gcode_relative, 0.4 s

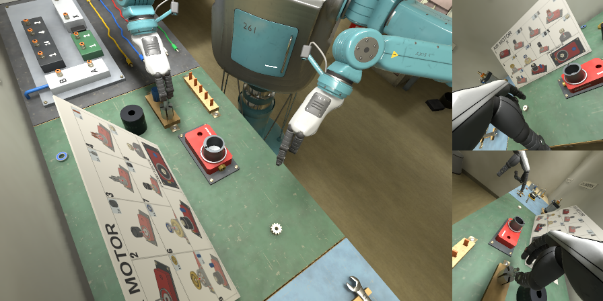R 472 -150 118, 0 0 -100, 71 70 0, 26, tips 15 26 124, 24 68 125, 7 67 125. L 496 198 141, 0 -1 -100, -98 17 0, 72, tips 15 12 123, 15 -105 123, 6 -44 77. Base. Camera 879 171 621, -52 -17 -84, -42 91 8

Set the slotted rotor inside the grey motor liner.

T1 G91 G1 X0.0 Y-0.1 Z-6.0 A-0.2 B0.1 C-0.2 S26.6
T2 G91 G1 X0.0 Y0.0 Z0.0 A0.0 B0.0 C0.0 S71.5
